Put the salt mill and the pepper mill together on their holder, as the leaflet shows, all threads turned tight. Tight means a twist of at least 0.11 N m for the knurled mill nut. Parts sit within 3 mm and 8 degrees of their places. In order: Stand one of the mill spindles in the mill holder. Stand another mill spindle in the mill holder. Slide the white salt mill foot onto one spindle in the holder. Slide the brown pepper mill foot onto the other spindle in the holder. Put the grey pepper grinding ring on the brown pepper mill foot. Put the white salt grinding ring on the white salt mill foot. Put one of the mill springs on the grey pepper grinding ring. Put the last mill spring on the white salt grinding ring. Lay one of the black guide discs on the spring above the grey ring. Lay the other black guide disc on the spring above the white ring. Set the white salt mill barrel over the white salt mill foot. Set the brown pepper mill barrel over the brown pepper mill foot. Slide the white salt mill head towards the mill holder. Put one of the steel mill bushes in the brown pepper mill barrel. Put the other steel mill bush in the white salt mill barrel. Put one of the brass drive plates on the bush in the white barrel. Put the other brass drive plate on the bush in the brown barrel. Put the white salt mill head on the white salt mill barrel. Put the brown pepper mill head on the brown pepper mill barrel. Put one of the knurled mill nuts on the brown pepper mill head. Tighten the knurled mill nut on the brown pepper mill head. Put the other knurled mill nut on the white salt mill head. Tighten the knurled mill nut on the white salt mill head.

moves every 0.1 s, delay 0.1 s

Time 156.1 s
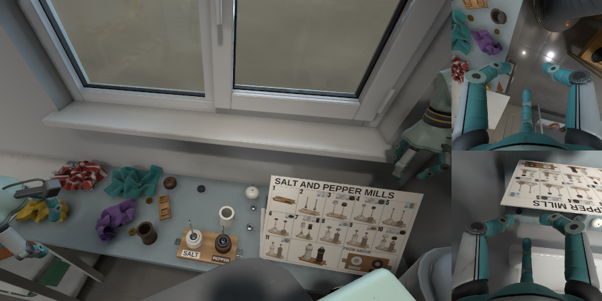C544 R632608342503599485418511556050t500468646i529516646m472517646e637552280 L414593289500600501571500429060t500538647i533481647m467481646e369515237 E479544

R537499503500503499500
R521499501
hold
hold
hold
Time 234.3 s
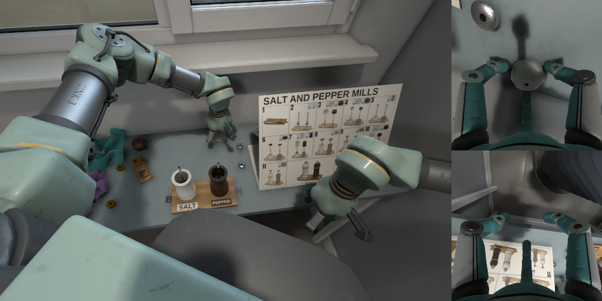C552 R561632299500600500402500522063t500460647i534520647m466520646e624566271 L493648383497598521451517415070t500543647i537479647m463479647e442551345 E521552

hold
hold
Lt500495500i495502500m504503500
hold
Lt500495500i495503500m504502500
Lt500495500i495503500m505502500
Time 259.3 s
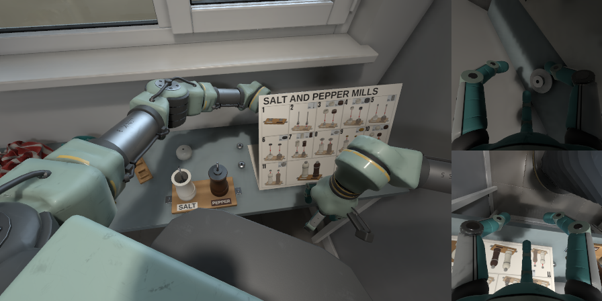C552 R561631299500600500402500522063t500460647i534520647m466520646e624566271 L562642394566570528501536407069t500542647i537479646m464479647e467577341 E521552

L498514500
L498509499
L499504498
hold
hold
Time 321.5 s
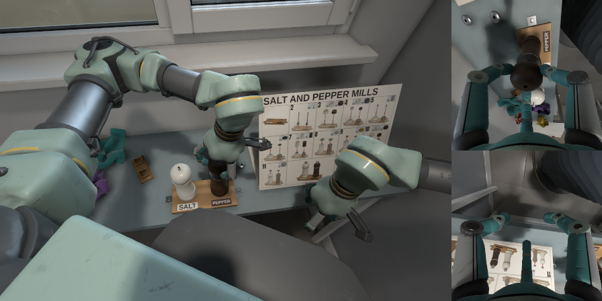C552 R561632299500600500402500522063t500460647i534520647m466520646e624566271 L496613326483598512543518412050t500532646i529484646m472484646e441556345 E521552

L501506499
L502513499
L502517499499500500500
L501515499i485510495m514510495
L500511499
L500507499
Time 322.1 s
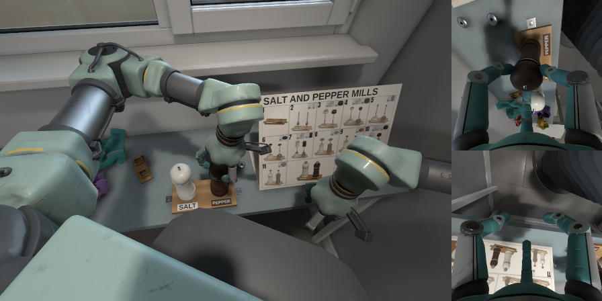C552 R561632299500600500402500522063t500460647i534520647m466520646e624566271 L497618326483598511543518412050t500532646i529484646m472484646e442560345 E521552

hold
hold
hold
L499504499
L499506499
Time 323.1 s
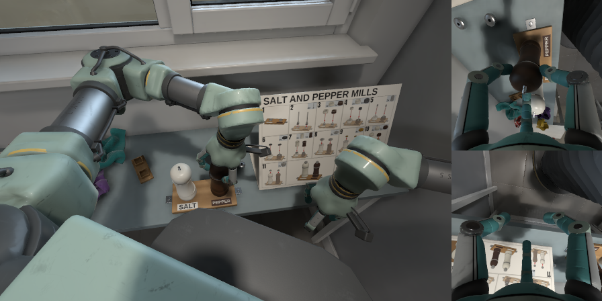C552 R561632300500600500402500522063t500460647i534520647m466520646e624566271 L497620326483598511543518412051t500532646i529483646m471483646e442561345 E521552

Lt500502500i501499500m499499500
L499499499t500503500i502498500m499499500
L499491499t500503500i503498500m498499500
L501480501t500508500i507496500m494497500
L507468510501500498500m494497500e499483502
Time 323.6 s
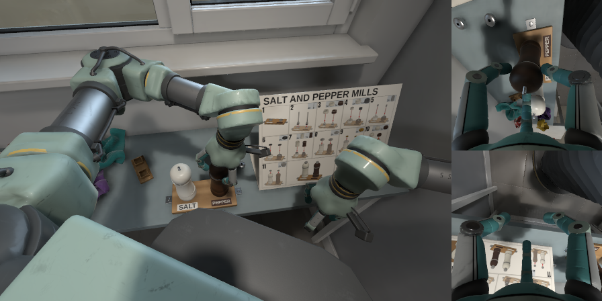C552 R561632299500600500402500522063t500460647i534520647m466520646e624566271 L497618326483598511543517412059t500537646i533481647m468481646e441560345 E521552

L514459523500499496500t500506500
L517457539497497494500
L516459552493495494500t500502501
L512469562490492495500
L510481567489489494500
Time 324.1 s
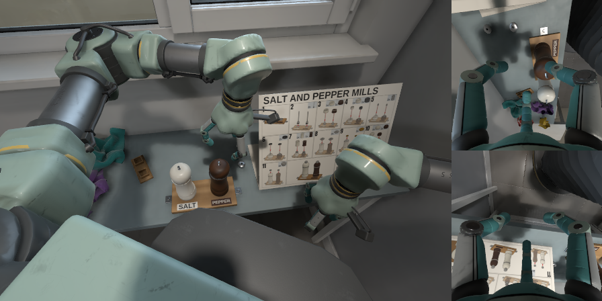C552 R561631299500600500402500522063t500460647i534520647m466520646e624566271 L502603341489599505548510413071t500543647i537478647m463479646e439550345 E521552

L510501567491486492500
L513519563494483490500e508523501
L515537554497482490500e510537500
L517549545499482490500e514545499
L516559533501486492500e514547497
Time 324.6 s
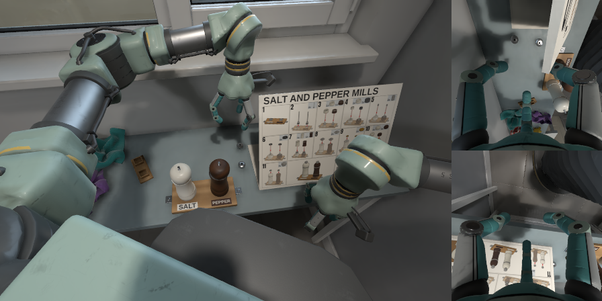C552 R561631299500600500402500522063t500460647i534520647m466520646e624566271 L508610365502600494566494425071t500544647i537478647m463479646e441558345 E521552

L515566522502489495500e514549494
L512568510
L510566501503497500500
L507553497
L504538496
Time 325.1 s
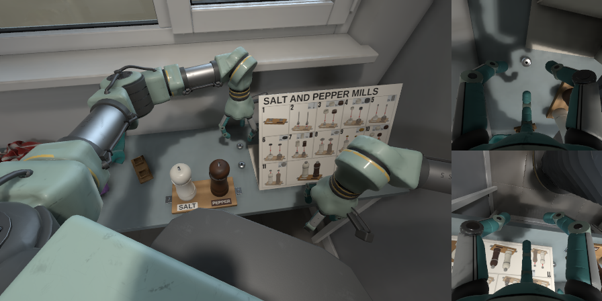C552 R561631299500600500402500522063t500460647i534520647m466520646e624566271 L513636371505600496573493432071t500544647i537478647m463479646e446575342 E521552

L502521497
L500509498
hold
hold
hold
hold
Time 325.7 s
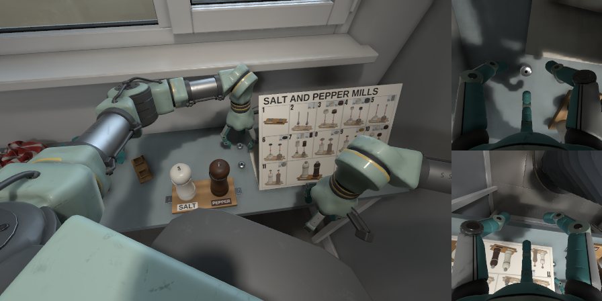C552 R561631299500600500402500522063t500460647i534520647m466520646e624566271 L514642371506600497573494432071t500544647i537478647m463479646e447578341 E521552

hold
L499507499501501500500t500495500i496503500m504502501
L499515499
L499520499t500495500i496503500
L499518499t500494500i496502500m505503500
L500512499t500494500i496502500m505503500
Lt500494500i495502500m505503500
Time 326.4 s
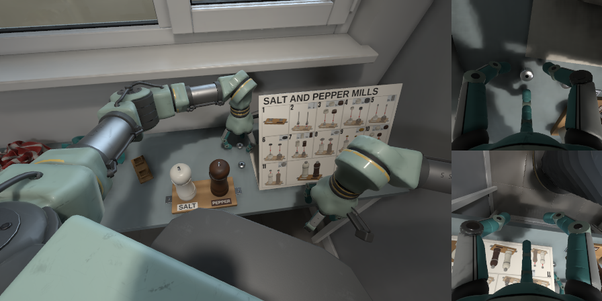C552 R561631299500600500402500522063t500460647i534520647m466520646e624566271 L513648371505600498572495431059t500537647i533481647m468481647e447582340 E521552

Lt500494500i496503500m505503500
Lt500494500i496503500m505503500
Lt500494500i496503500m505503500
Lt500494500i495502500m505503500
Lt500494500i495502500m505503500
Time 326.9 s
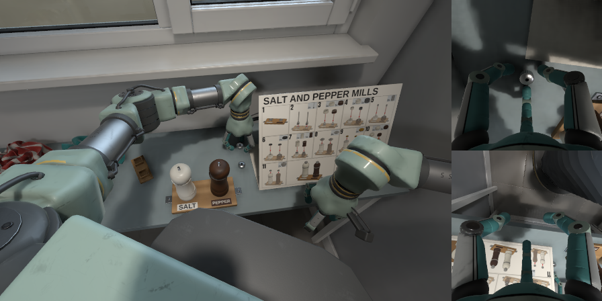C552 R561631299500600500402500522063t500460647i534520647m466520646e624566271 L514649371505600498572495431042t500527647i527485647m475485647e448582340 E521552

Lt500494500i495502500m505503500
Lt500494500i496503500m505503500
Lt500494500i496503500m505503500
Lt500494500i496503500m505503500
Lt500494500i495503500m505503500
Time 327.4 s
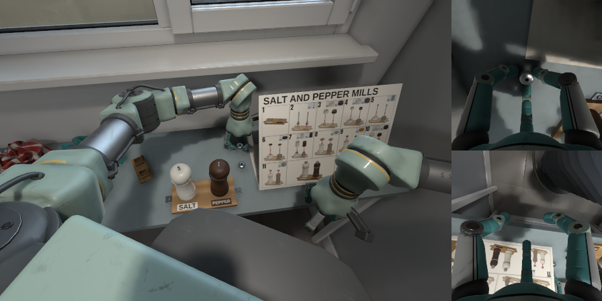C552 R561631299500600500402500522063t500460647i534520647m466520646e624566271 L514649371505600498572495431025t500518647i520489647m482490647e448582340 E521552

Lt500494500i495502500m506503500
Lt500500499i495503500m501501499
Lt500495497i495503497m507504496
L499499499t500491495i490506494m512508493
Lm512507494
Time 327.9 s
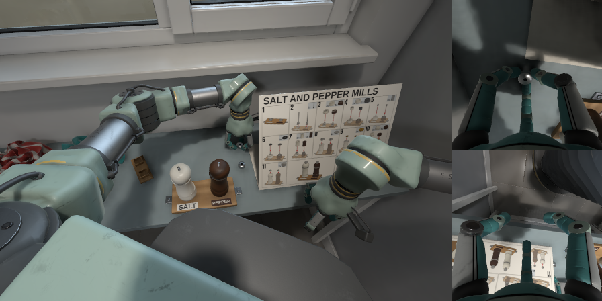C552 R561631299500600500402500522063t500460647i534520647m466520646e624566271 L514649371505600498572495431021t500516647i518490647m484491647e448582340 E521552

hold
Li491505496
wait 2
L498489499500499500500
L496477498499496501500
L492458495499490502500
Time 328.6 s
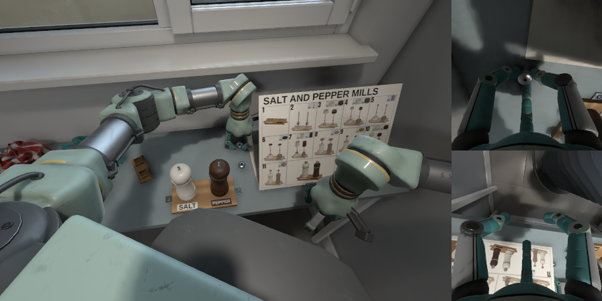C552 R561631299500600500402500522063t500460647i534520647m466520646e624566271 L513648371505600498573495432020t500515647i517490646m485491647e447581341 E521552

L488444490499484502500e487474507
L485434483500480502500e481471506
L485431475501478501500e478473504
L485433467501476500500t500490496i490506495m512508494
L486436461502476498500t500489495i488507494m513509493
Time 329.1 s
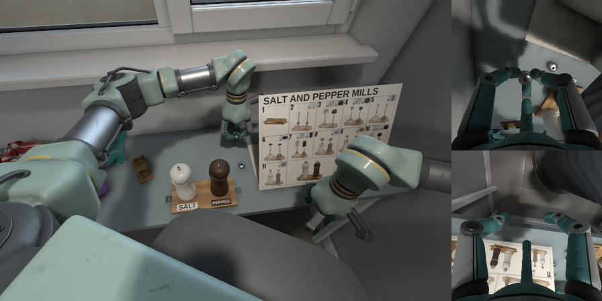C552 R561631299500600500402500522063t500460647i534520647m466520646e624566271 L509625365504600499587496450020t500515647i517490646m485491647e439570343 E521552

L486443453501475497500t500488495i487508493m514509492
L485451446500476496500m515509492
L483464438498476496500
L481476434497478496500
L478485432497480499500
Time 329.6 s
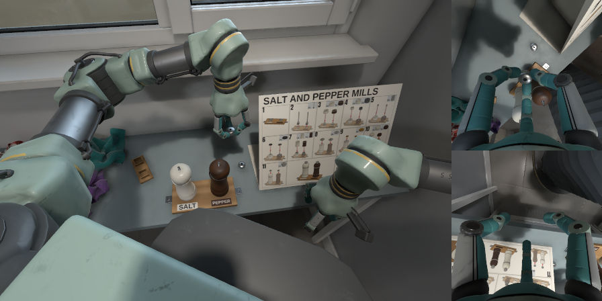C552 R561631299500600500402500522063t500460647i534520647m466520646e624566271 L502604343509600502598491485019t500515647i518490646m485491647e430565342 E521552

L476490437498482501500
L479496453499487503500
L485502470500492503500
hold
Lt500492496i490505496m510506495
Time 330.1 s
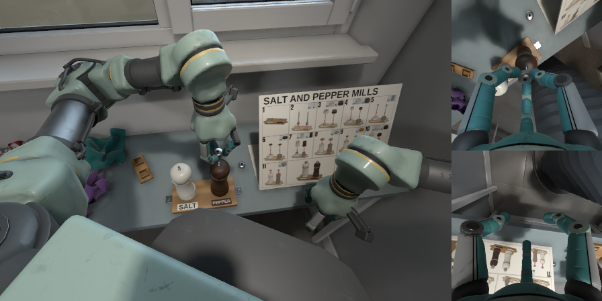C552 R561631299500600500402500522063t500460647i534520647m466520646e624566271 L495603326507600503600493502019t500515647i518490646m485491647e427567341 E521552

L499500497499500501500
hold
hold
hold
hold
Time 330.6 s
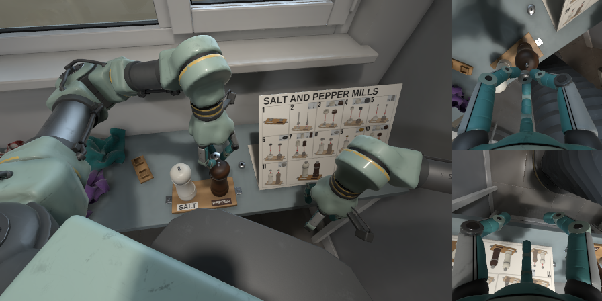C552 R561631299500600500402500522063t500460647i534520647m466520646e624566271 L495603325506600502600494502020t500515647i518490647m485491647e427567341 E521552

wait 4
L502500500500500502500
L504502500500500504500
L506505501500500506500e514490505
L507508501500500507500
L505510501
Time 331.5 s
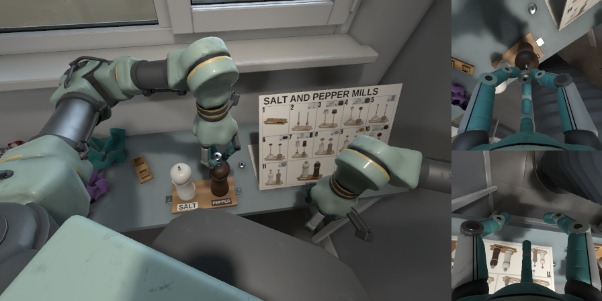C552 R561631299500600500402500522063t500460647i534520647m466520646e624566271 L496605326500600502600500502020t500515647i518490647m485491647e431565342 E521552

L503511500e505499501
L501509499e500501500
L500506499
L499503499
hold
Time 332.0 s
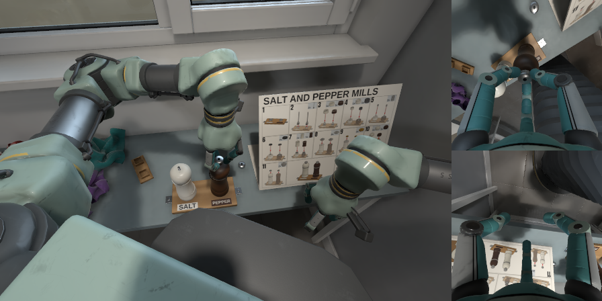C552 R561631299500600500402500522063t500460647i534520647m466520646e624566271 L497609326498600502600502502020t500515647i518490647m485491647e432565343 E521552

hold
hold
L500501499500502500500t500494497i492505496m508504496
L500502499500505500500t500498499i497502499m503502499
L500502499500511500500t500501500i501500500m499500500
L500501499500520500500t500501500i501499500m499500500
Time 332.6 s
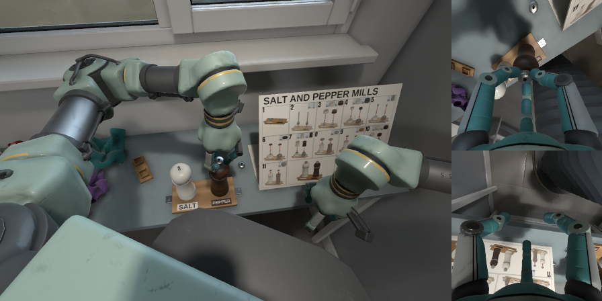C552 R561631299500600500402500522063t500460647i534520647m466520646e624566271 L497610326498600502600502498021t500516647i518490647m484491647e432565342 E521552

L500500499500537501500
L500500499499554501500
L500499499499567501500e499482501
L500499499498572501500
L499499499499574501500
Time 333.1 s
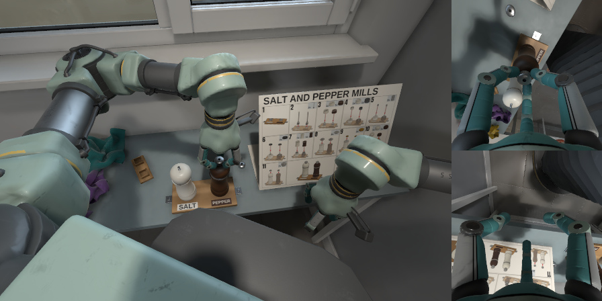C552 R561631299500600500402500522063t500460647i534520647m466520646e624566271 L497610326498600502574502433023t500516647i519489647m482491647e431559343 E521552

L499499499499575501500m502499499
L500498499499575501500
L500498499499575502500
L500499499499575502500
L500499499499574501500e502483499
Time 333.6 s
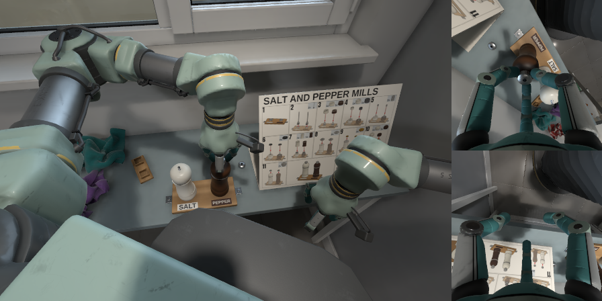C552 R561632299500600500402500522063t500460647i534520647m466520646e624566271 L497610326498600502480502402023t500517647i519489647m483490647e431549343 E521552

L500499499498566501500
L500499499499556501500m502500500
L500498499499542501500
L500498498500530501500m502501500
L500499498500517500500
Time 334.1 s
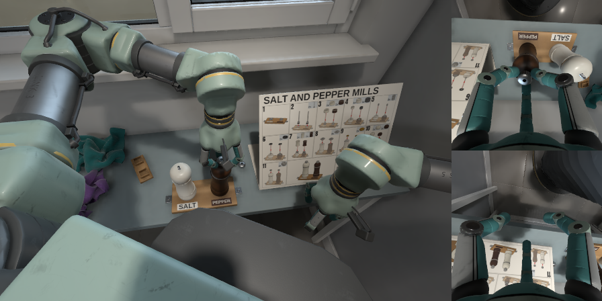C552 R561631299500600500402500522063t500460647i534520647m466520646e624566271 L497610326498600502419499442023t500517647i519489647m484490647e431543343 E521552

L500499499500509500500
hold
hold
hold
hold
L501499499500497500500t500508500i505497500m495497499
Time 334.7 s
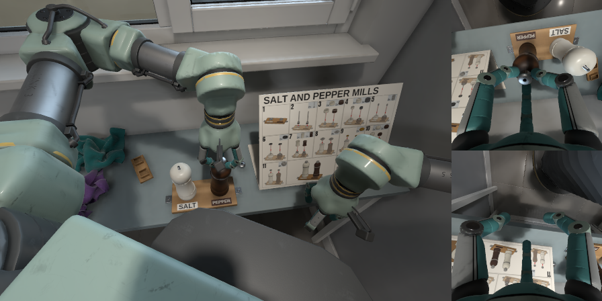C552 R561631299500600500402500522063t500460647i534520647m466520646e624566271 L497610326498600502414499448023t500517647i519489647m484490647e431543343 E521552

L501499499500495500500t500510499i506497500m494497499
L501499499500488500500i505498500m494497499
L501499499500480500500t500503500i500500499m497499500
L500499499501462499500t500500501i497501500
L500498499501446499500t500498501
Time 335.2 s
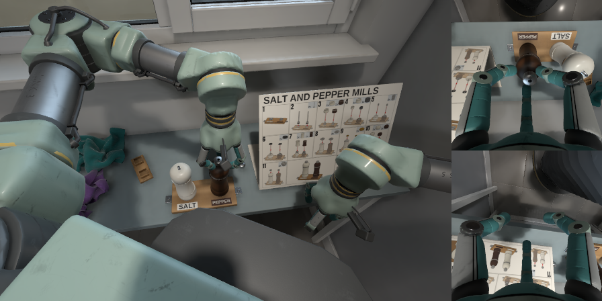C552 R561631299500600500402500522063t500460647i534520647m466520646e624566271 L497610326498600501427499432036t500526647i523487646m478487646e431544343 E521552

L500498499502433499500e498520502
L500499498501428499500i499501500
L500499499502426499500
L499500499502425499500
L499499499502425499500
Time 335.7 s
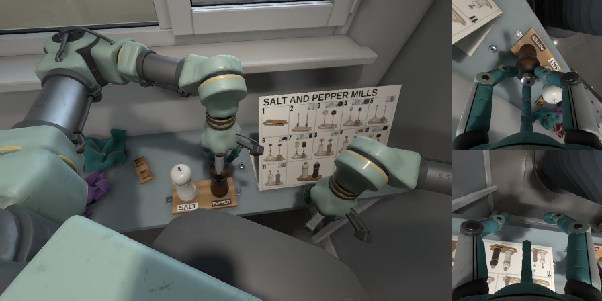C552 R561632299500600500402500522063t500460647i534520647m466520646e624567271 L497611326498600502515502401034t500524647i521488647m478487646e431553343 E521552

L500499498502425498500
L500499498502425498500e502525499
L500499499501425498500
L500499499501425499500
L500498499501425499500
